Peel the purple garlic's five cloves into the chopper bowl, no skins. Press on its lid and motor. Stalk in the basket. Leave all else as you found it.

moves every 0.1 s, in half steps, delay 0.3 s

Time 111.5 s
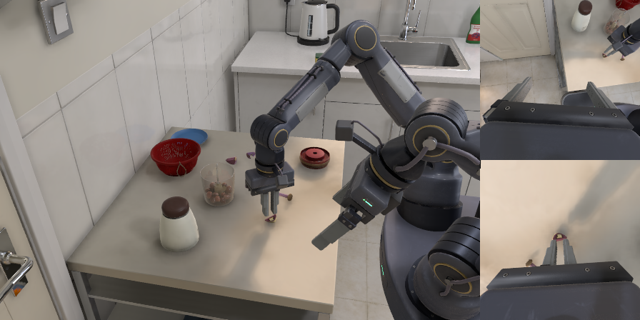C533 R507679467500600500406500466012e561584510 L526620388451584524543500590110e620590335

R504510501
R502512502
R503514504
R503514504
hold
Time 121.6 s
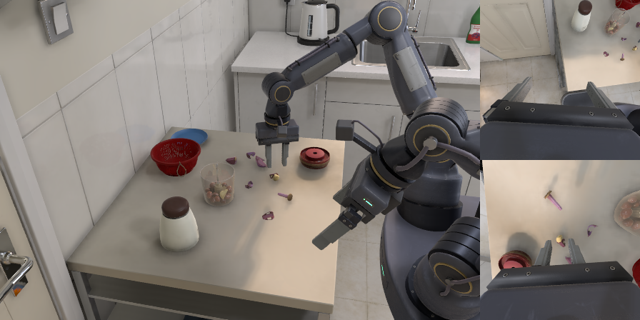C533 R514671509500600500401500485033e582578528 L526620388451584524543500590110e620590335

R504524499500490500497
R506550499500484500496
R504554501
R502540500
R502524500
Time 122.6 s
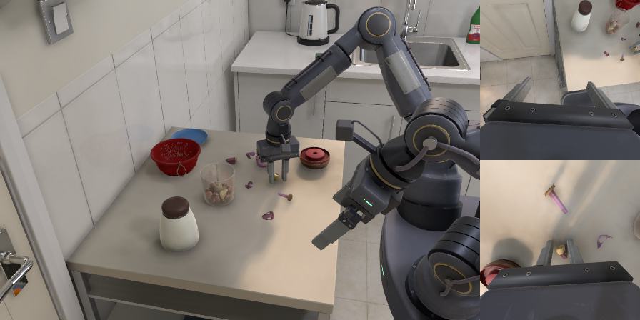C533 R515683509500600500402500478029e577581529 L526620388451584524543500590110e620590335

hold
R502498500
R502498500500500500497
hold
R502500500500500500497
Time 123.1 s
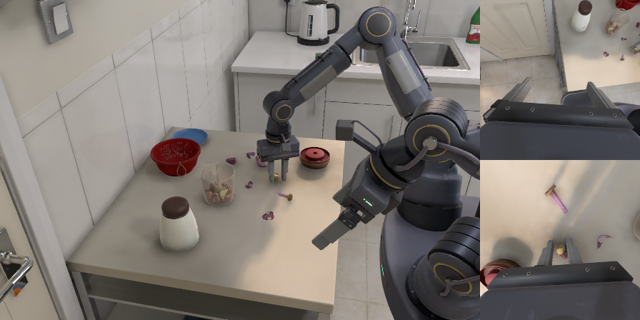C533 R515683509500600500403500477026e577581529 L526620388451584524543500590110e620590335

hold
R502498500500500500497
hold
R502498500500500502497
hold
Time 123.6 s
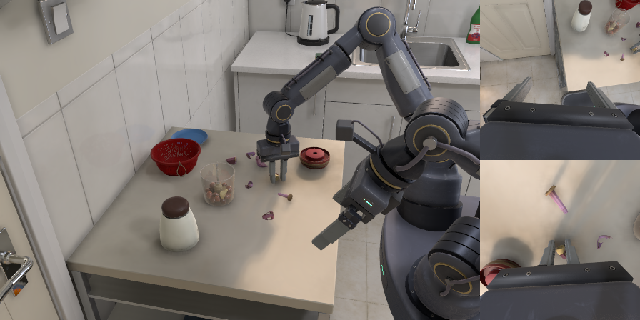C533 R515683509501600500403500477020e577582529 L526620388451584524543500590110e620590335

R502500502500500500497
hold
R502498500500500500497
R502498500
R502498500500500500497
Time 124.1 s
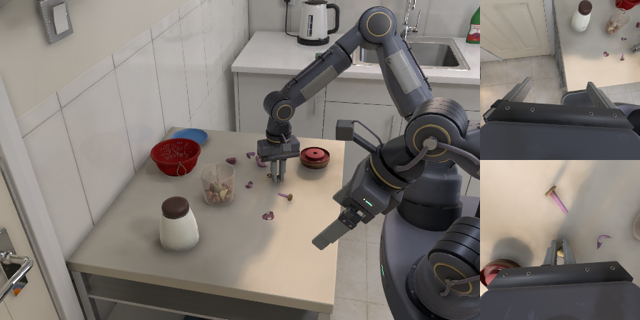C533 R515683509500600500403500477011e577581529 L526620388451584524543500590110e620590335

hold
hold
hold
hold
hold
hold
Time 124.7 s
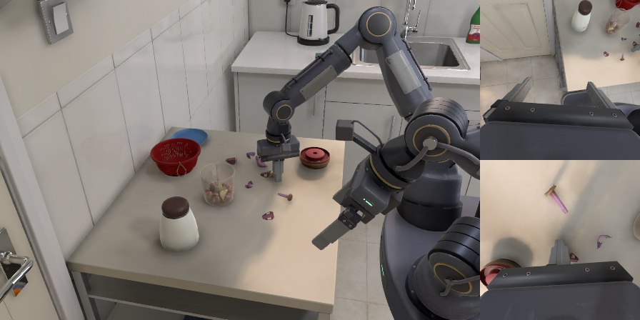C533 R515683509500600500403500477000e577581529 L526620388451584524543500590110e620590335

R502476502
R501454504500504500531
R501460506500524500500
R501480506500548500500
R499492508500560500500
R497494509500564500500
R499494508500564500500
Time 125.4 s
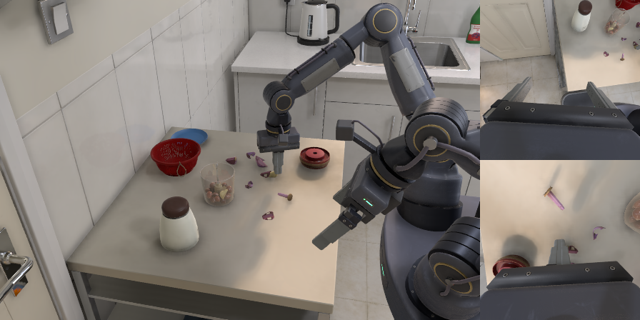C533 R515676510500600500401500489003e580579529 L526620388451584524543500590110e620590335

R499496508500562500500
R500496510500564500500
R500496510500564500500
R500494510500564500500
R499494508500564500500
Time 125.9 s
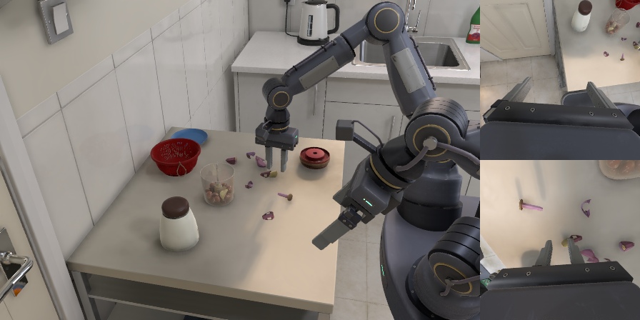C533 R514675512500600500412500547031e580577526 L526620388451584524543500590110e620590335

R500496510500564500500
R500496510502562500500
R499496508500564500500
R499496508500562500500
R500496510500560500500
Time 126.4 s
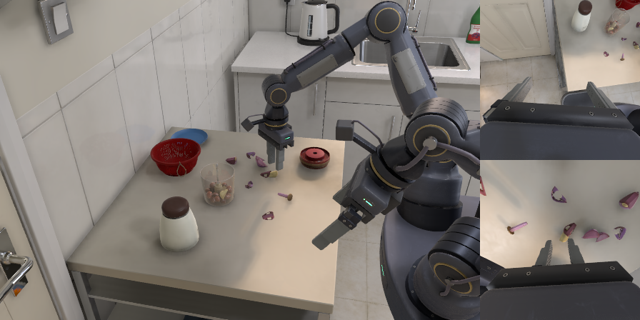C533 R513674515500600500455500589031e581576523 L526620388451584524543500590110e620590335

R499496508500554500500
R501496506500534500500
R502498502500516500500
hold
hold
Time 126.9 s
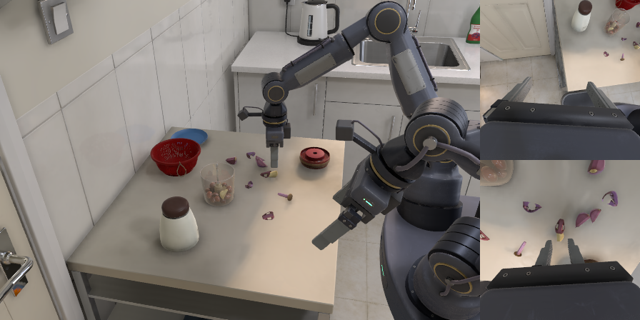C533 R513673517500600500508500600031e580575520 L526620388451584524543500590110e620590335

hold
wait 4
R504522499500504500497
R506544501500508500496
R506548501
R504538501
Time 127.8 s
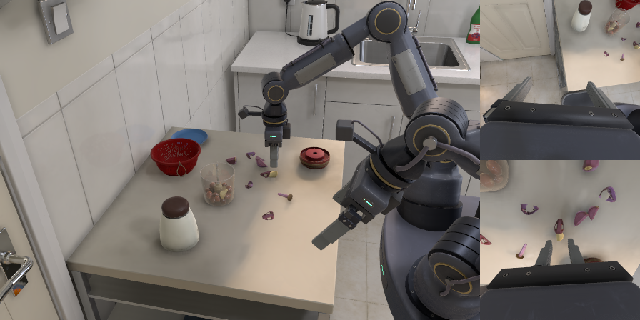C533 R513674517500600500512500599031e580575520 L526620388451584524543500590110e620590335

R502520500
hold
hold
R502498500500500502497
R502498500500500502496
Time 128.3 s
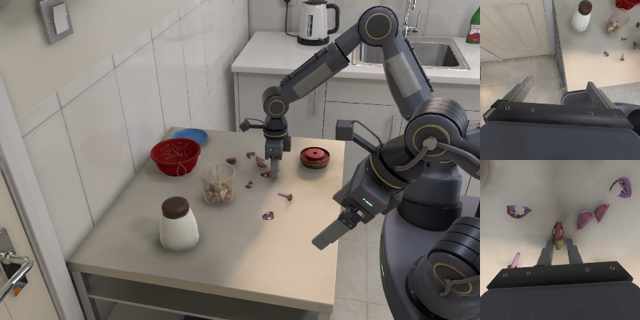C533 R513684517501600500515500599027e576578520 L526620388451584524543500590110e620590335

hold
R502500502500500500497
hold
R502498500500500500497
R502498500
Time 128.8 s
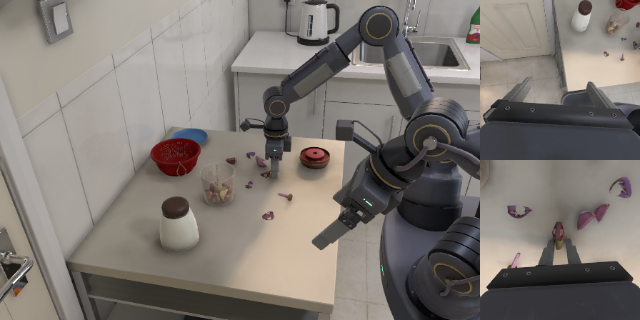C533 R513683517500600500515500599020e576577520 L526620388451584524543500590110e620590335

hold
hold
hold
hold
hold
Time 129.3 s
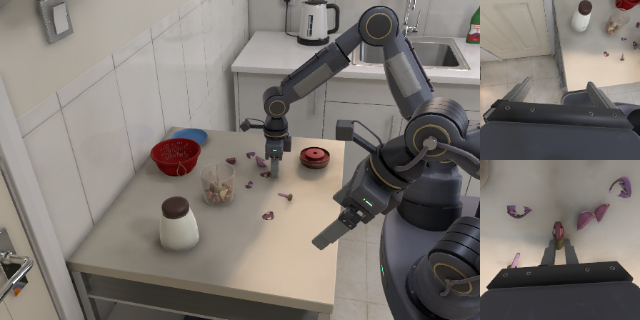C533 R513684517500600500515500599017e576577520 L526620388451584524543500590110e620590335

R512496498
R522492496
R524484498
R522480498
R518474497
R512472498
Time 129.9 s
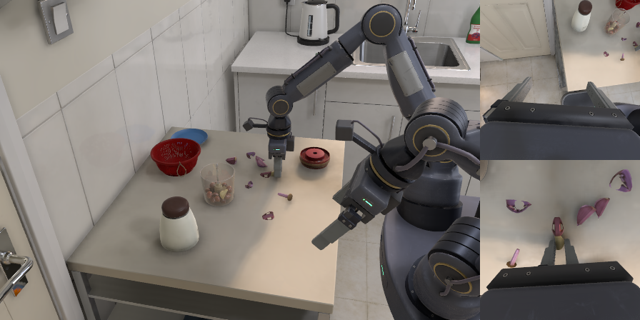C533 R516682517500600500515500599017e578576520 L526620388451584524543500590110e620590335

R508478499
R504490499
hold
R502498502
hold
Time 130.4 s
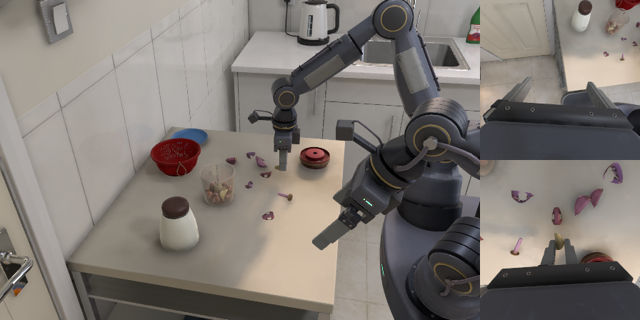C533 R519677516500600500515500599017e583573520 L526620388451584524543500590110e620590335

hold
R470480479500486500500
R436460458500474500500
R424454450500468500500
R424454450500466500500
R424452450500468500500
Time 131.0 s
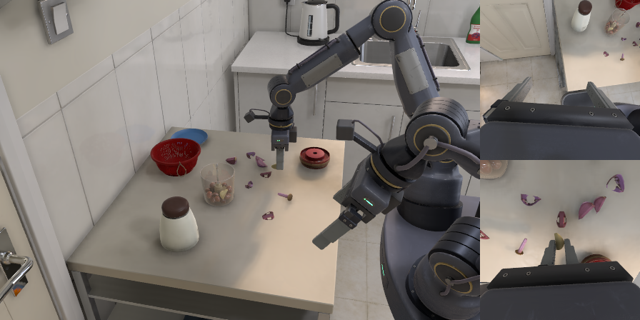C533 R515674513500600500508500600017e582574519 L526619388451584524543500590110e620590335

R424454450500468500500
R427458452500468502497
R427464454500470502496
R441488464500482500509
R453510474
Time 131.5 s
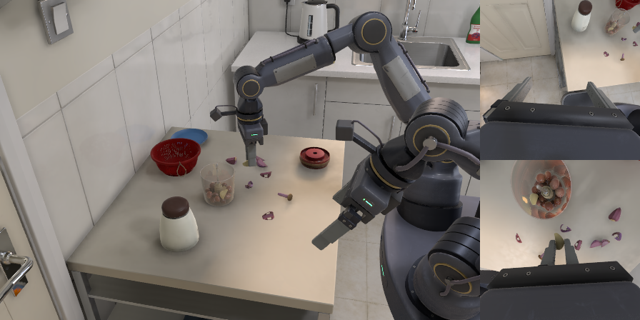C533 R493661500501600500478500597017e569579513 L526620388451584524543500590110e620590335

R471514485500498502497
R489506494
hold
R502500500498502500509
hold
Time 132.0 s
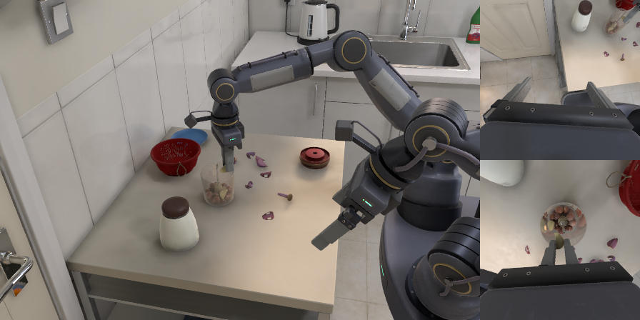C533 R480660492501600500466500594016e556588507 L526620388451584524543500590110e620590335

R502500502500500500500
R502498502
hold
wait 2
R502498502500500500512
hold
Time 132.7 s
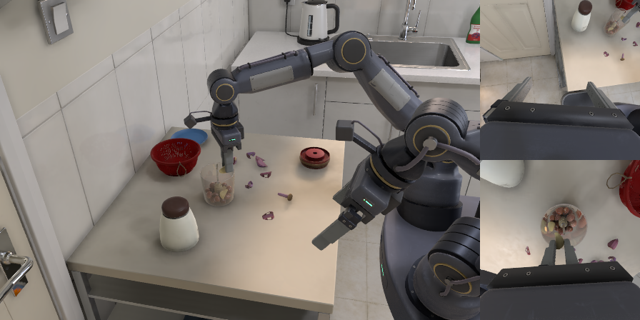C533 R480660492500600500467500594016e556588506 L526620388451584524543500590110e620590335

hold
hold
hold
hold
R508472511500494500484
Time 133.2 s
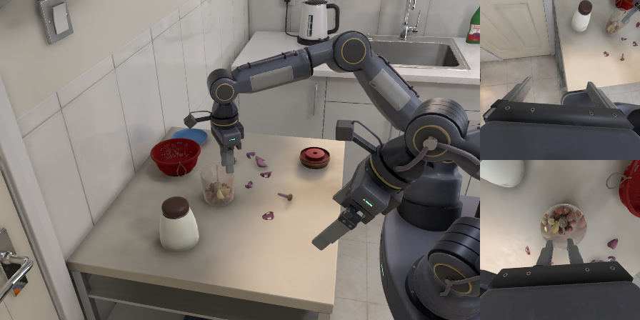C533 R480660492501600500467500594028e556588506 L526620388451584524543500590110e620590335

R513452528500486500500
R512474559500470502500
R507512586500456500500
R503530597500452500500
R503532597498450500500
R505532599500448500500
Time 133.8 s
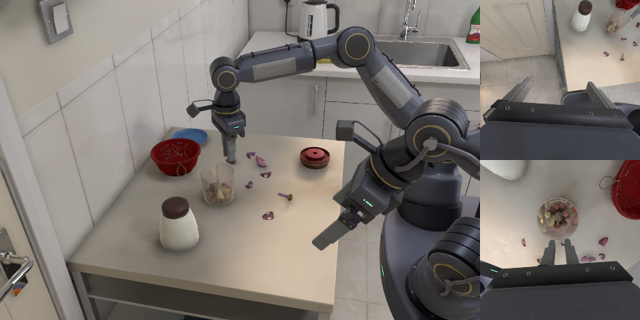C533 R482655498500600500455500589013e559587510 L526620388451584524543500590110e620590335

R502530595500450502500
R502530591500452502500
R504528583500458500500
R504518556500472500500
R502506524500488500500
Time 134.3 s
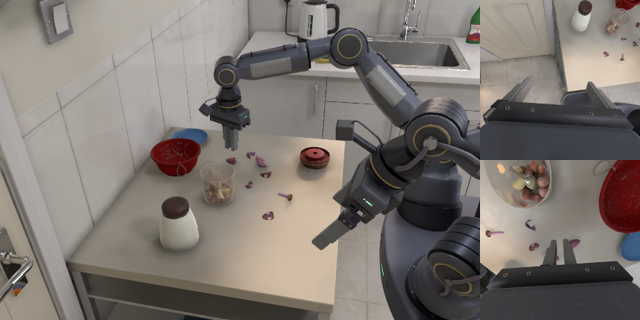C533 R482664527500600500417500556012e559593525 L526619388451584524543500590110e620590335

R501500506502496500500
hold
R502498500
hold
R502502500
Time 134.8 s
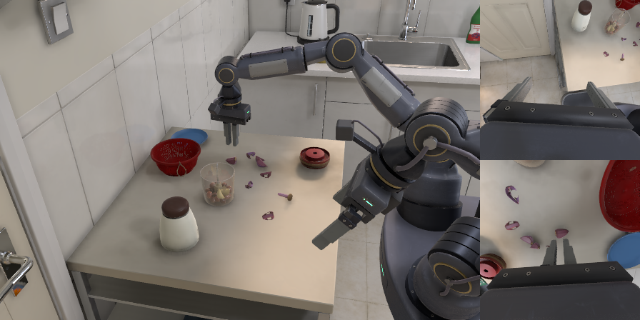C533 R482668537500600500408500540012e559596529 L526619388451584524543500590110e620590335

R497522496500502500500
R493540493500504500500
R493542493
R497534496
R502522498
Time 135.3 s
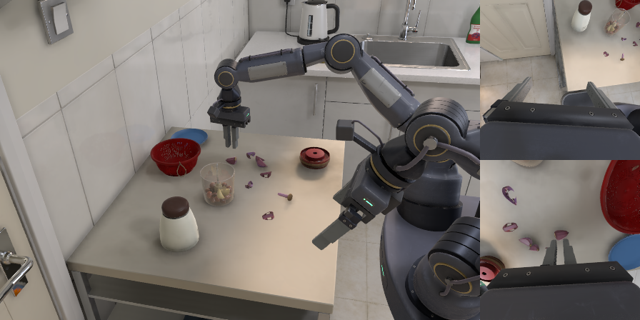C533 R481671537501600500409500541012e558597529 L526619388451584524543500590110e620590335

R506512497
R508508497
R510506496
R506508499
R502512500
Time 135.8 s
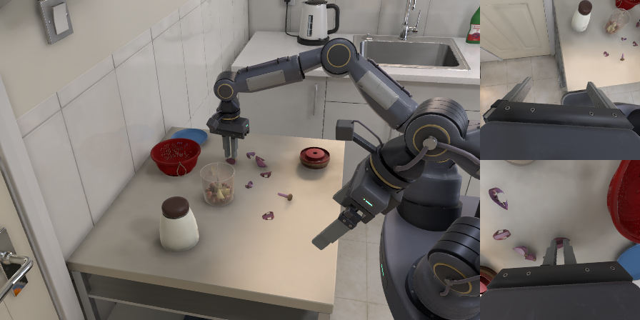C533 R481679536500600500409500542012e556600529 L526620388451584524543500590110e620590335

R502518502
R502518502
R502518502
hold
hold
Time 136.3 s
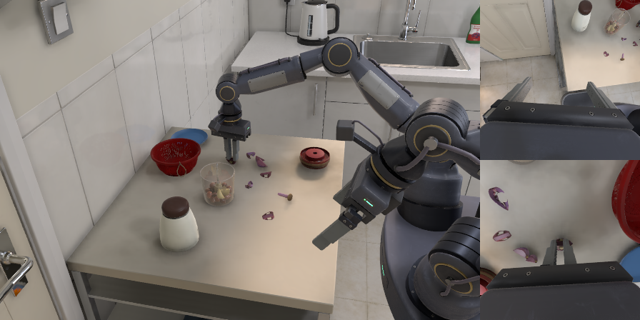C533 R482680535500600500409500542012e556599529 L526619388451584524543500590110e620590335

R502520502
R502522502
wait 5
R502510502
R500500500
R497498492
R493498483
